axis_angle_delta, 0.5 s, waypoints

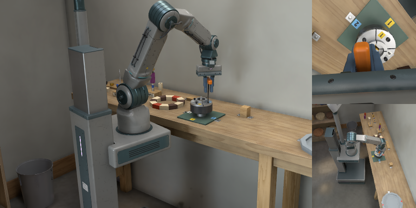R 428 -95 146, -1 1 -100, -86 51 1, 17. Base. Camera -892 -1448 720, 57 76 -32, 79 -61 -4

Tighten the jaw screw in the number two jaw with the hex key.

position: 0.1 0.1 0.7; rotation: 0.77 -0.17 0.62 0.4; gripper: 0.0
base: 0.0 0.0 0.0
